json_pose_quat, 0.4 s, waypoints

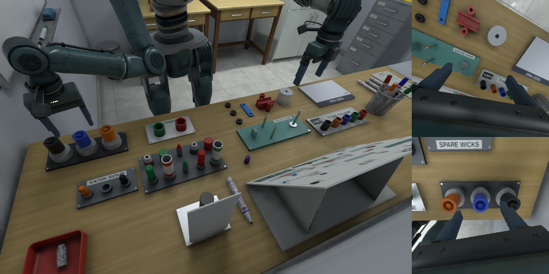R 264 -469 117, 0 -1 -100, 2 -100 1, 77. L 481 270 177, 0 0 -100, 0 100 0, 110. Base. Camera 785 -370 531, -53 38 -75, 54 84 4
{"right": {"position": [0.264, -0.469, 0.117], "rotation": [0.003, 1.000, 0.011, -0.002], "gripper": 0.077}, "left": {"position": [0.481, 0.270, 0.177], "rotation": [0.000, 0.000, -1.000, 0.000], "gripper": 0.110}, "base": [0.000, 0.000, 0.000]}

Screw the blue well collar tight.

{"right": {"position": [0.264, -0.467, 0.157], "rotation": [0.000, 1.000, 0.012, -0.008], "gripper": 0.088}, "left": {"position": [0.480, 0.270, 0.178]}}
